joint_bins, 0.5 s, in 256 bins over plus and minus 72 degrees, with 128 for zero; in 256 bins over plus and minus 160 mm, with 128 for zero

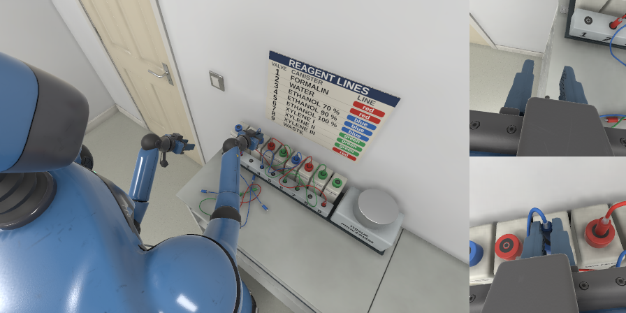R joints -36 32 58 -44 -46 55, 710 102 190, 86 0 -51, 0 -100 0, 12. L joints 25 -12 128 17 -77 -23, 467 328 205, 67 0 -74, 0 -100 0, 34. Torso joints 786. Base. Camera 106 -301 1065, 41 39 -82, 62 -78 -6

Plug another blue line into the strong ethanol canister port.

129 133 111 124 134 136 1 128 129 126 128 128 128 93 128 128 128 128
